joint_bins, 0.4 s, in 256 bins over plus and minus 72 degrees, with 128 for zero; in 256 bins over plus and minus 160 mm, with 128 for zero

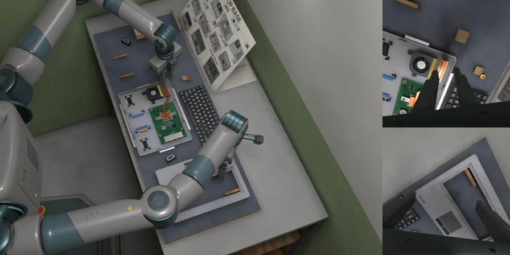R joints 90 -3 -91 47 -90 89 -104, 746 52 970, 0 0 -100, -45 -89 0, 128. L joints 106 63 -119 103 94 -73 -11, 567 442 923, 0 0 -100, 74 67 -1, 32. Torso joints 721. Base. Camera 525 -632 2510, 6 47 -88, 99 -11 1

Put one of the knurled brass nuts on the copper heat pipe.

128 128 128 128 128 128 128 255 129 134 126 107 133 127 140 54 127 128 128 128
